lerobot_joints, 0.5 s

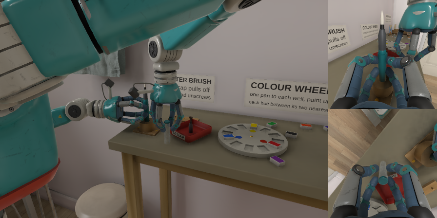R joints 103 63 -108 114 102 -62 59, 418 -236 917, -1 0 -100, 100 9 -1, 25, tips 0 -18 123, 20 0 124, 0 20 123, -20 0 123. L joints 28 7 -45 98 -146 20 -54, 456 -131 934, 49 -87 -1, -61 -35 71, 20, tips 0 16 122, 17 0 122, 0 -17 122, -16 0 121. Torso joints 423. Base. Camera -84 -558 1187, 78 51 -35, 54 -84 -3
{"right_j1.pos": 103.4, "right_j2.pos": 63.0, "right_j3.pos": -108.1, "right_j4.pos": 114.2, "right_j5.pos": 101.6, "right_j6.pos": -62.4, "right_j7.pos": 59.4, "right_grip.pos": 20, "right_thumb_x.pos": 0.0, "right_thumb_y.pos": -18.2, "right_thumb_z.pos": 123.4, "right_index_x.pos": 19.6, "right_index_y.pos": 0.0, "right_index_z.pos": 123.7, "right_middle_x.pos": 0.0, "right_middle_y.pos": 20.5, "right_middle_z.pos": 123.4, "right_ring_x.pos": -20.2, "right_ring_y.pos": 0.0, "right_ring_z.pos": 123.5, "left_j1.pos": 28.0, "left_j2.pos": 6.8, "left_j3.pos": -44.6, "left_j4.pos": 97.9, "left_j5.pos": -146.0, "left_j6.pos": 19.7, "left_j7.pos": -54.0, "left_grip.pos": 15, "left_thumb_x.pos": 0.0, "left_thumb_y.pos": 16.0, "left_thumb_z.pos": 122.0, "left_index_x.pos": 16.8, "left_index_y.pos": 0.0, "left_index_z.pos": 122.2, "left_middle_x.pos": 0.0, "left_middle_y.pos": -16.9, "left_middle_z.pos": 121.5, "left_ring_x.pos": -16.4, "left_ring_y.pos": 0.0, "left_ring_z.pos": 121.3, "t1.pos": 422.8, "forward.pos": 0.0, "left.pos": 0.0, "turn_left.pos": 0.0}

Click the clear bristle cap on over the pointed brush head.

{"right_j1.pos": 102.7, "right_j2.pos": 62.6, "right_j3.pos": -108.3, "right_j4.pos": 114.2, "right_j5.pos": 100.7, "right_j6.pos": -61.7, "right_j7.pos": 59.9, "right_grip.pos": 0, "right_thumb_x.pos": 0.0, "right_thumb_y.pos": -8.6, "right_thumb_z.pos": 123.5, "right_index_x.pos": 7.8, "right_index_y.pos": 0.0, "right_index_z.pos": 122.9, "right_middle_x.pos": 0.0, "right_middle_y.pos": 11.3, "right_middle_z.pos": 123.5, "right_ring_x.pos": -9.6, "right_ring_y.pos": 0.0, "right_ring_z.pos": 122.7, "left_j1.pos": 28.0, "left_j2.pos": 6.8, "left_j3.pos": -44.6, "left_j4.pos": 97.9, "left_j5.pos": -146.0, "left_j6.pos": 19.7, "left_j7.pos": -54.0, "left_grip.pos": 4, "left_thumb_x.pos": 2.0, "left_thumb_y.pos": -1.5, "left_thumb_z.pos": 112.1, "left_index_x.pos": -11.2, "left_index_y.pos": 6.0, "left_index_z.pos": 103.2, "left_middle_x.pos": 9.0, "left_middle_y.pos": 3.1, "left_middle_z.pos": 108.9, "left_ring_x.pos": 0.6, "left_ring_y.pos": 7.0, "left_ring_z.pos": 112.3, "t1.pos": 422.8, "forward.pos": 0.0, "left.pos": 0.0, "turn_left.pos": 0.0}
